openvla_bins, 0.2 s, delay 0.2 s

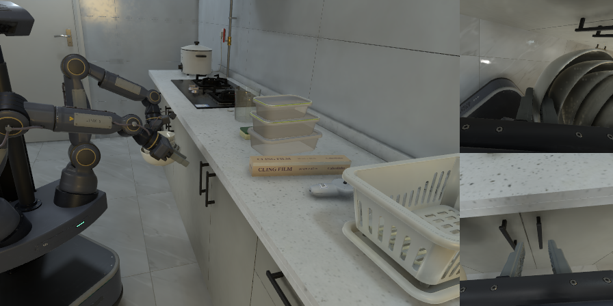R -162 26 1115, 70 50 51, 34 39 -86, 36. L -306 -14 1358, 15 99 -5, 39 -10 -92, 10. Base. Camera 1264, 6 -92 -39

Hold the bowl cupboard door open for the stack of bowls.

128 128 128 128 128 128 83 128 129 128 128 128 128 0 128 128 128
